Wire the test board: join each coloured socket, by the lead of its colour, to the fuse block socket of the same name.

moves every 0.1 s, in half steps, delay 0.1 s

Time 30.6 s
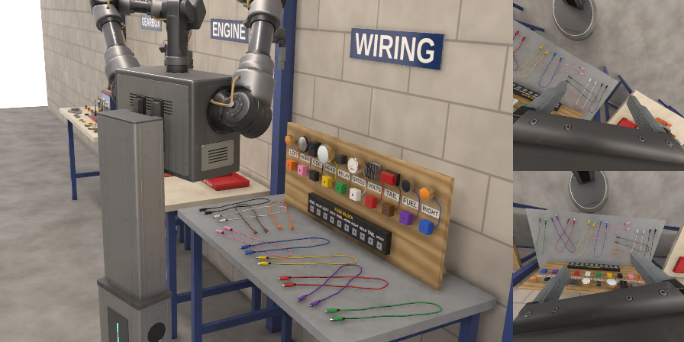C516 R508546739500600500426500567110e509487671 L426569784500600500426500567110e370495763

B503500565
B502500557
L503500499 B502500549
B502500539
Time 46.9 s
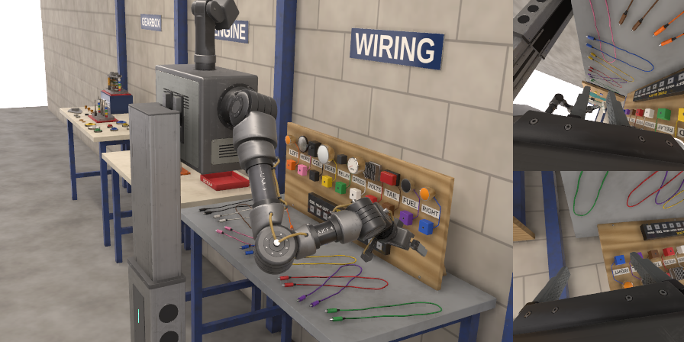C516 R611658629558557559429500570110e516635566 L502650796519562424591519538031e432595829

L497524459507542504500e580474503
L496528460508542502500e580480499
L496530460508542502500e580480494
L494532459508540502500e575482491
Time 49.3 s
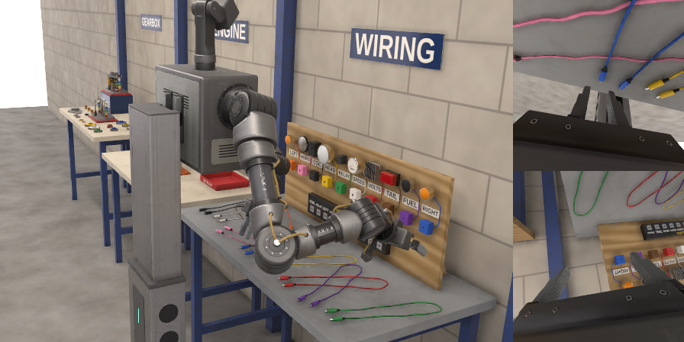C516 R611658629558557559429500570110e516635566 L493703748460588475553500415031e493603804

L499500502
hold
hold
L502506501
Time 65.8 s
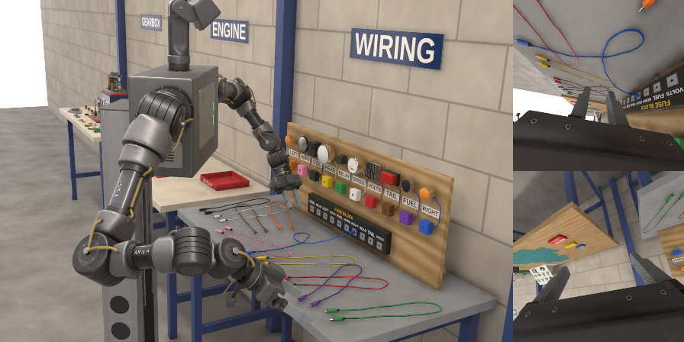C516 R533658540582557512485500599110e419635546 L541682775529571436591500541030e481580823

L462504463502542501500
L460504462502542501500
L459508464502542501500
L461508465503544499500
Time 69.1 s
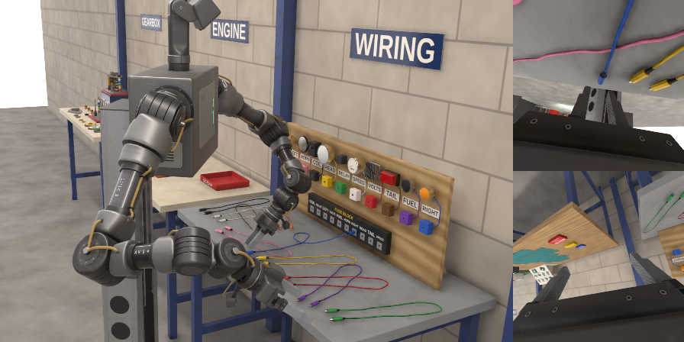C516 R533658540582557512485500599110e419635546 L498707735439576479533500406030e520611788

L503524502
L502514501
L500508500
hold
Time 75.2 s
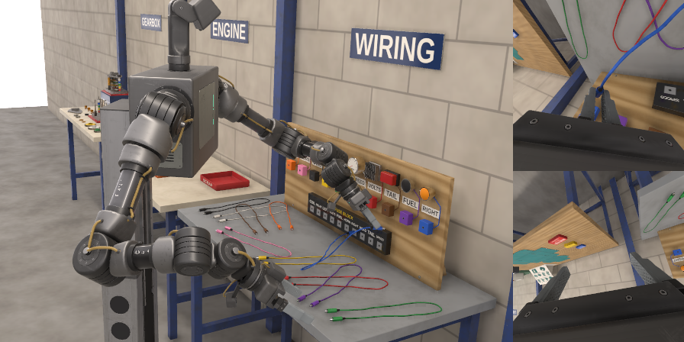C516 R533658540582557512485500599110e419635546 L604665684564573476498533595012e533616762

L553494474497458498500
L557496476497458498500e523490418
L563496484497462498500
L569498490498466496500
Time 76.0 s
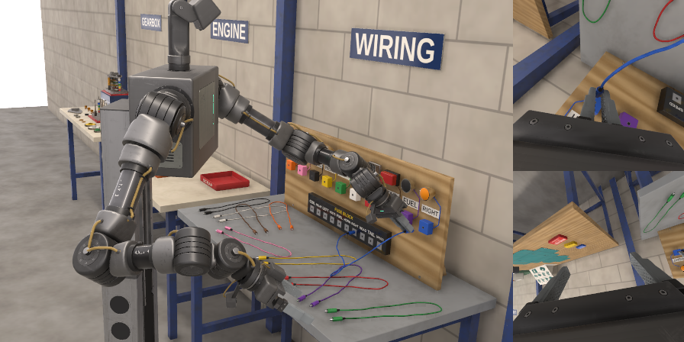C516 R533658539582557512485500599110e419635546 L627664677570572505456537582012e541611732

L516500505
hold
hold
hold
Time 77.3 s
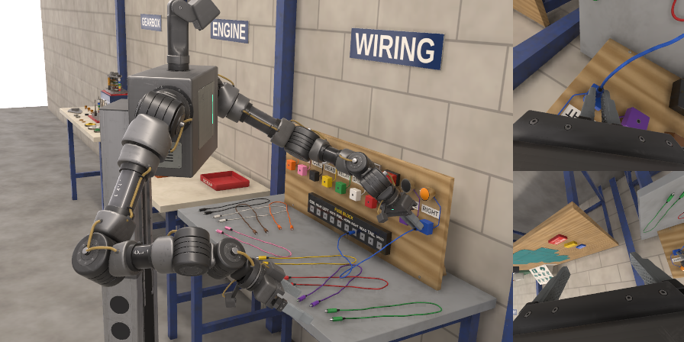C516 R532658539582556512485500599110e419635546 L635664683571570507455537582012e543608730

L523498512
L523496512
hold
hold
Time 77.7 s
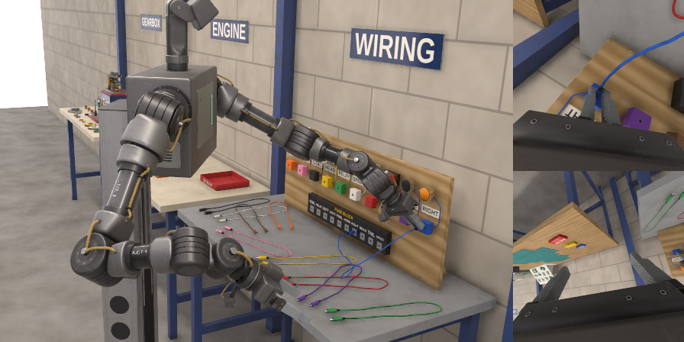C516 R532658539582556512485500599110e419635546 L636664683571570507456536582012e543607729

L511498504e501494505
L500498500e501498510
L497498498
hold
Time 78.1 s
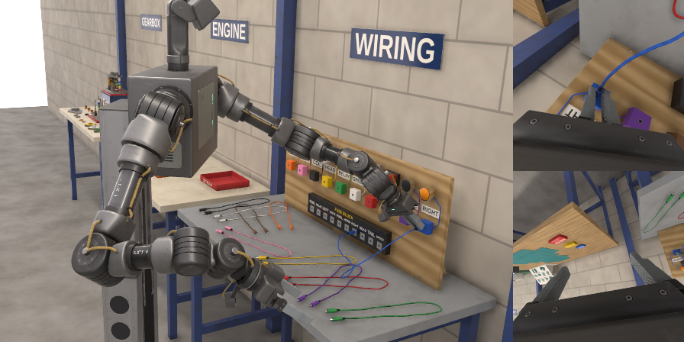C516 R533658539582557512485500599110e419635546 L636664683571570507455537582012e543607730

hold
hold
hold
L498498499500500500518
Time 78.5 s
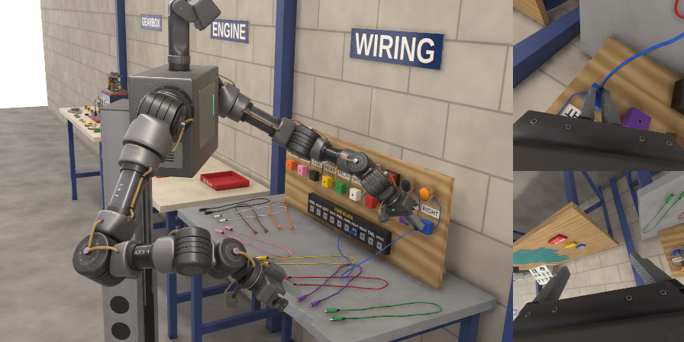C516 R533658539582557512485500599110e419635546 L636664683572569508456537581012e543607731

hold
hold
hold
hold
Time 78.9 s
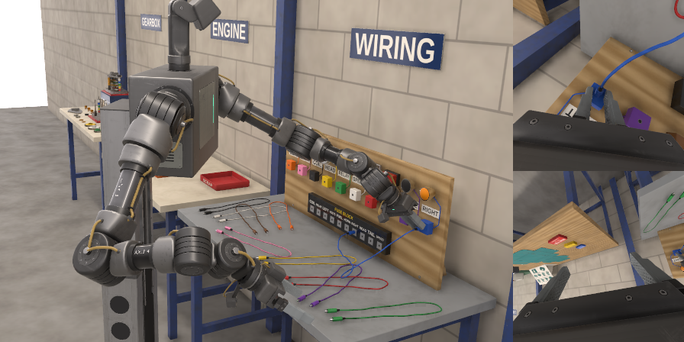C516 R533658540582557512485500599110e419635546 L636664683572569507456537581029e543607731

hold
hold
hold
L498498499
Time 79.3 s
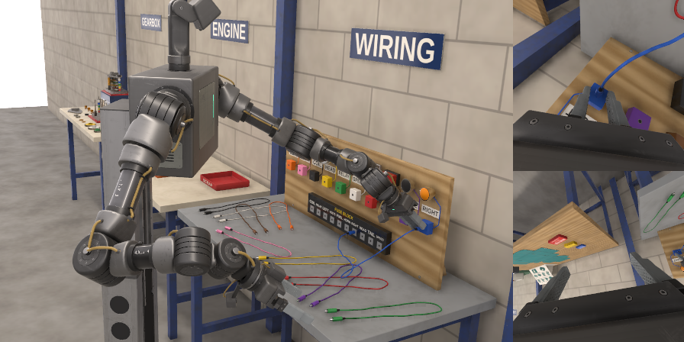C516 R533658540582557512485500599110e419635546 L636664683572569508456537581030e543607731

L493492496
L483482490
L470470484
L460462474501504498500
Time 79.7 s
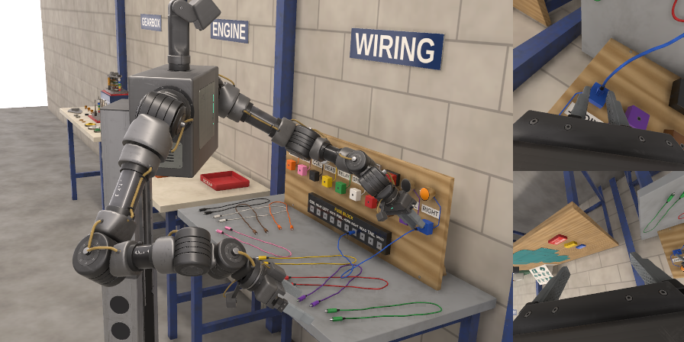C516 R533658539582557512485500599110e419635546 L634661682572569507456537581030e543608731

L456460464503510499500
L463468457504518500500
L476478451505526499500
L487488448505534499500
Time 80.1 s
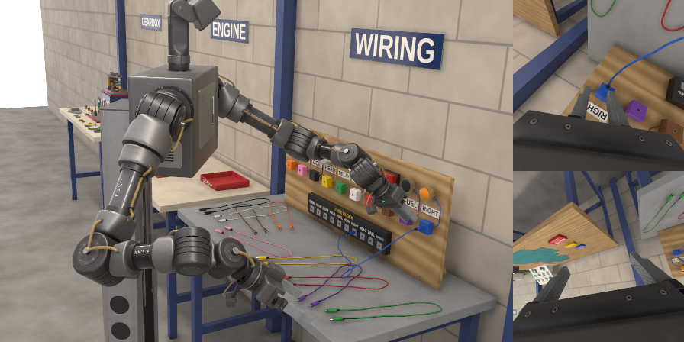C516 R533658540582557512485500599110e419635546 L626654675573569503463536586030e542609734

L492494447507540497500e511480502
L495498450507540497500
L493502449507542497500
L490504450507540497500
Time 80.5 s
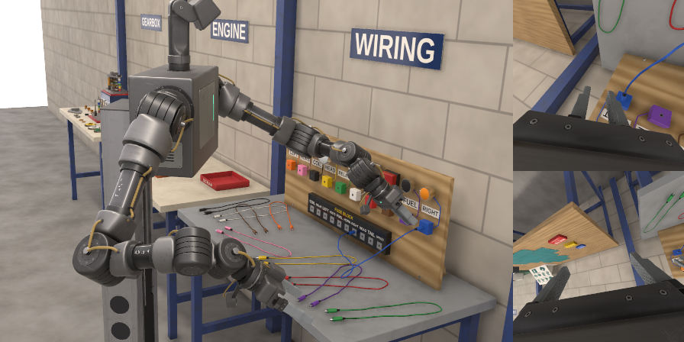C516 R533658539582557512485500599110e419635546 L624653664573567487487532594030e544606734

L488504451507542497500
L485506451505540496500
L484506453504540498500
L480510455504540498500e505488499
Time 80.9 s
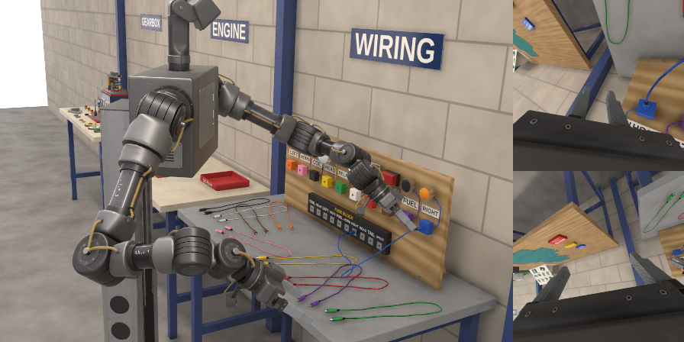C516 R533658539582557512485500599110e419635546 L622654654569566470514528595030e544604734

L477510456505542496500
L474512459505542496500
L470512461504542498500
L467514462504542498500
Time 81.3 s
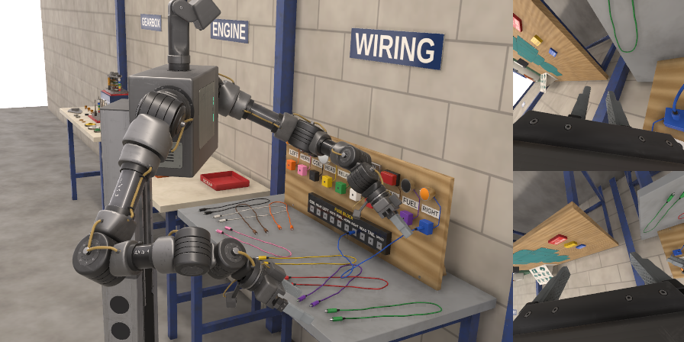C516 R533658539582557512485500599110e419635546 L617657646559566454541524588030e545603734

L463518464504540498500
L462518466502540497500
L458520468502542497500
L456520472503542495500
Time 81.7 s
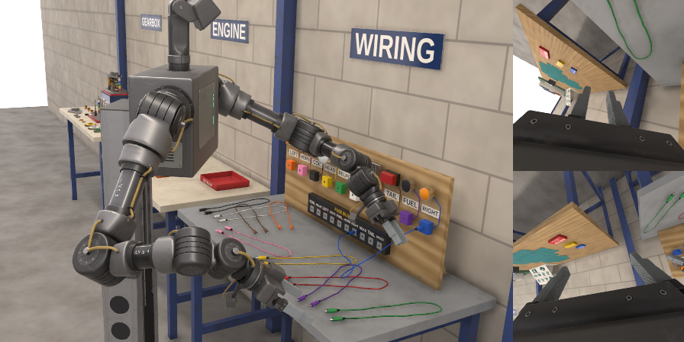C516 R533658539582557512485500599110e419635546 L610660639546566441564521574030e545602733

L453522474505540496500e503492490
L452524478504540498500e504490489
L451526480504542498500
L451528485502540497500
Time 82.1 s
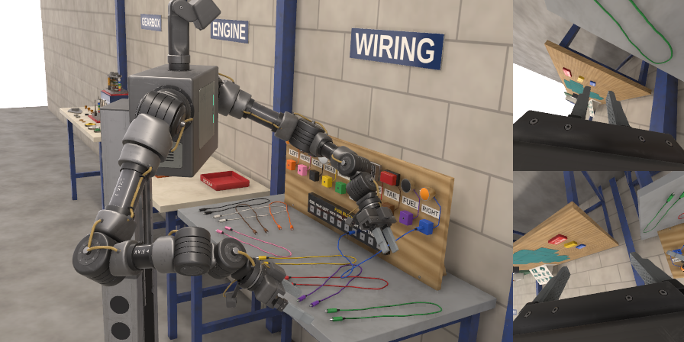C516 R533658539582557512485500599110e419635546 L601665634530567432583518553030e546601731

L447528487502540497500
L445530490504540498500
L446530493505542496500
L445532498503542495500
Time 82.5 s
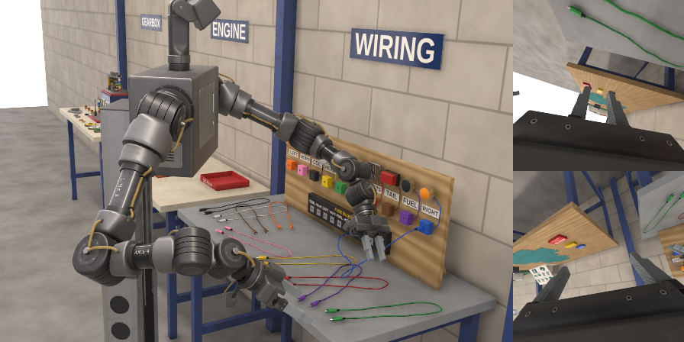C516 R533658540582557512485500599110e419635546 L591670631512568427595515529030e546602728

L443534501503542495500
L442536503505540496500
L445536507505540496500
L444538511505540496500
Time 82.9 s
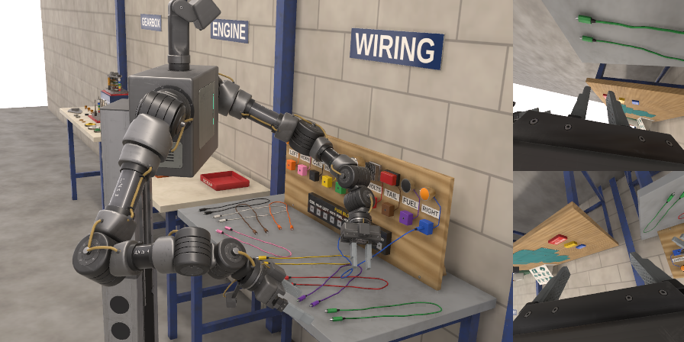C516 R533658539582557512485500599110e419635546 L580677631494570428599511502030e545601725

L443538513503542495500
L444540516503542495500
L445540518503540495500
L447542522504540493500
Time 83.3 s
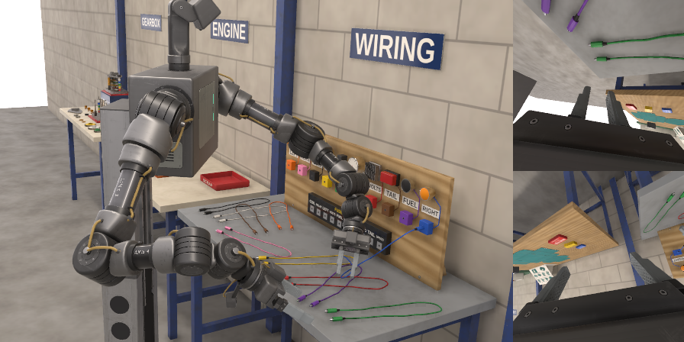C516 R533658539582557512485500599110e419635546 L569685634477571434596508474030e545602719

L448544525502540492500
L449546528502540492500
L450548529502540492500
L454544526502538492500
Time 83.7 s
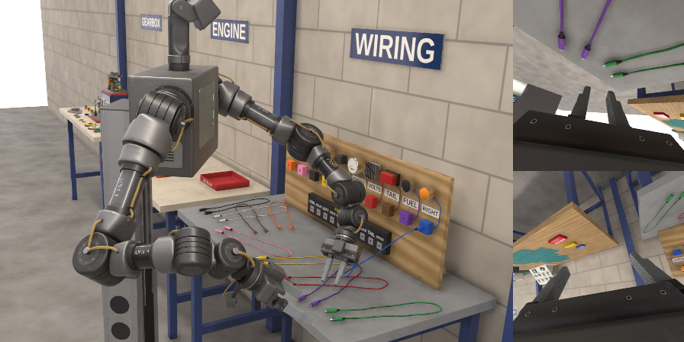C516 R533658539582557512485500599110e419635546 L559694639464574443586503449030e543603714

L461540526501534494500
L469532521501528494500
L479522515500520496500
L489512510501510498500
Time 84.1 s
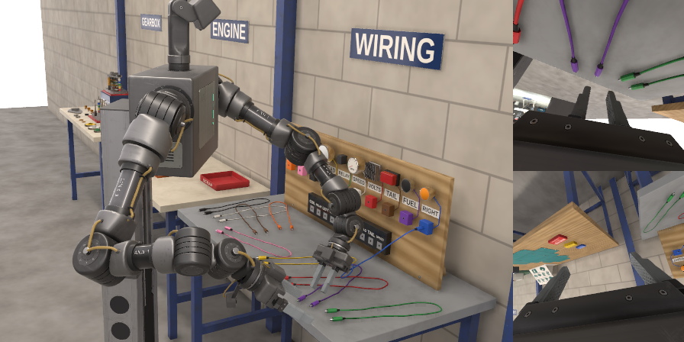C516 R533658539582557512485500599110e419635546 L551701643456576453573500432030e541605709

hold
L497502501
hold
hold
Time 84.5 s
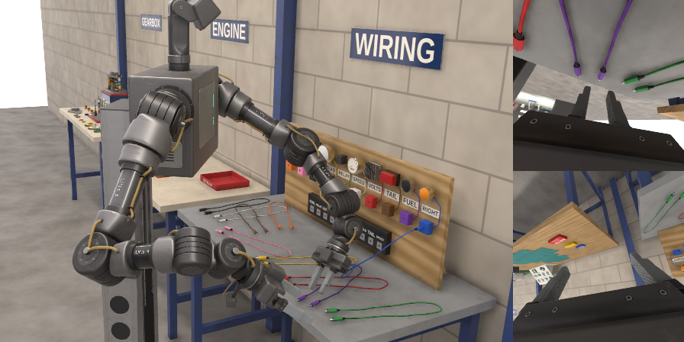C516 R533658539582557512485500599110e419635546 L550702644455577454571500430030e540606708

L500506500
L500514500
L500526500e487516487
L500534500e481524482
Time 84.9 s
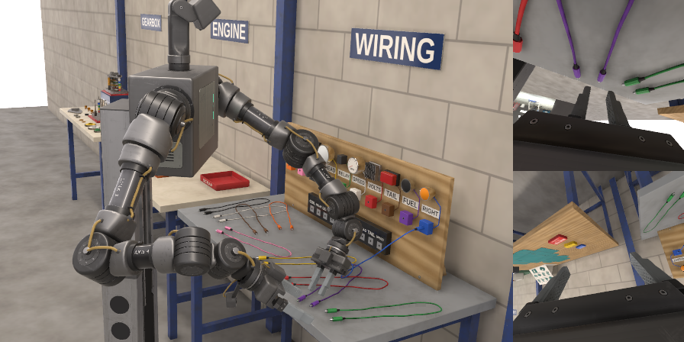C516 R533658540582557512485500599110e419635546 L550704644455577454571500430030e539607706

L500536500e472532476
L498534499498498499500e466536471
L500524500
L500514500
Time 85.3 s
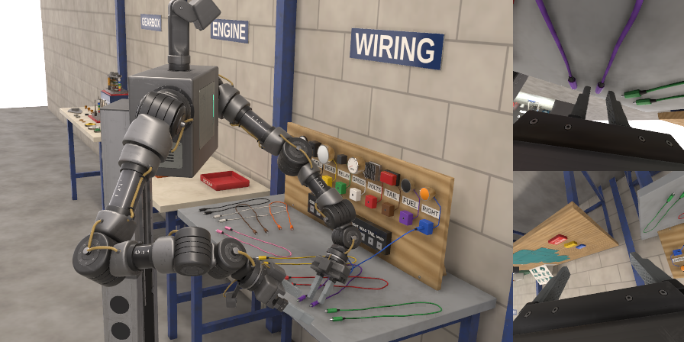C516 R533658539582557512485500599110e419635546 L550711644455576454572500430030e534613702

L502506501501500498500
hold
hold
L500500500
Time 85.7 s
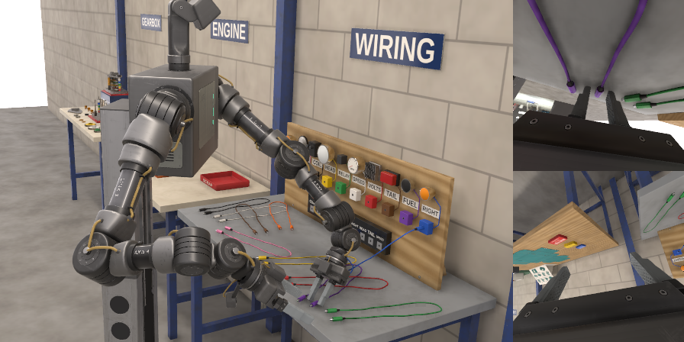C516 R533658539582557512485500599110e419635546 L550712644455577454572500430030e532615700

hold
L500500500500500500470
hold
hold
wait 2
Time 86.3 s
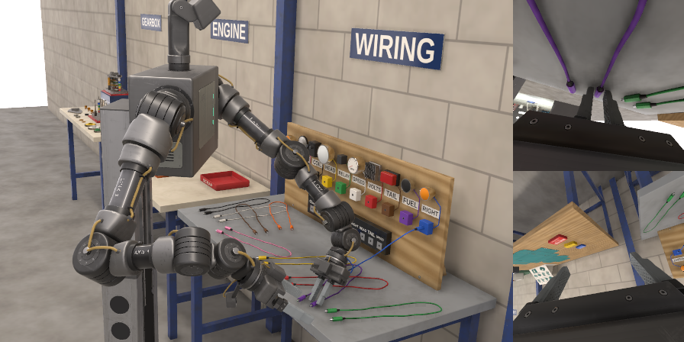C516 R533658539582557512485500599110e419635546 L550712644455577454572500430013e532615700

hold
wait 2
L500492500
L499482502
L502466504500498500500
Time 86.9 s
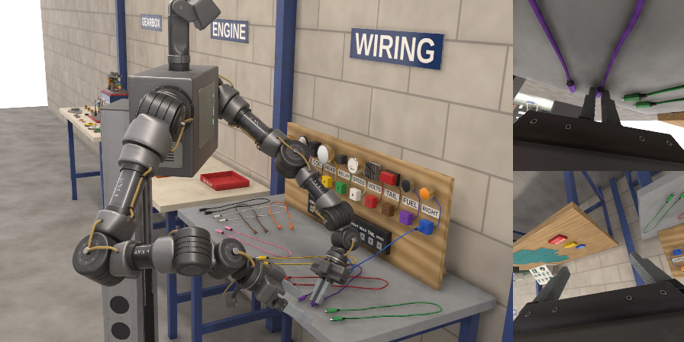C516 R533658539582557512485500599110e419635546 L550711644456577454572500430012e532614700

L504454505499494502500
L510444511499484502500
L516444516500476500500
L524450522500468500500
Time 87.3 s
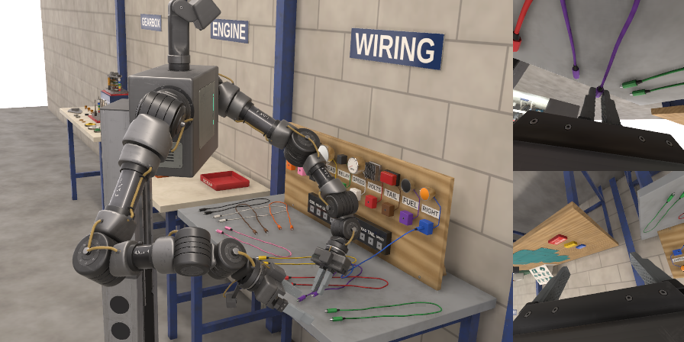C516 R533658539582557512485500599110e419635546 L552702645459577451577500436012e540607711

L528460524499464502500
L530466525499460502500
L531468526500458500500
L531468526498458499500
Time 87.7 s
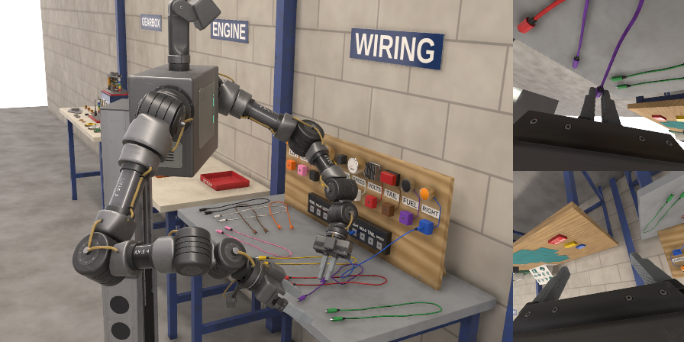C516 R533658539582557512485500599110e419635546 L557694650473577442590500457012e545603729

L530468527498458499500
L532468528500458500500
L532470528500458500500
L531472526499460502500
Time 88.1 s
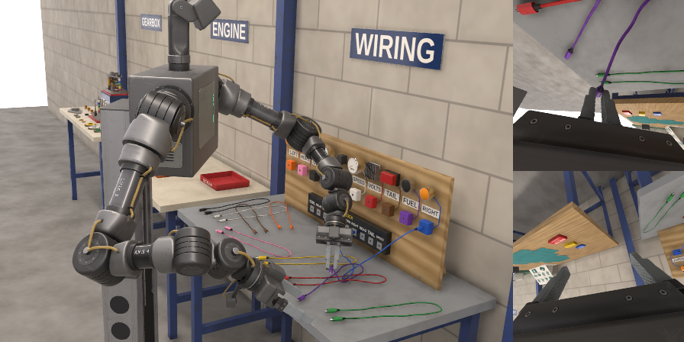C516 R533658540582557512485500599110e419635546 L564688655490577437599500485012e544603745

L530474525499460502500
L531472526500458500500
L531474526500458500500
L532474528498458499500e492496537
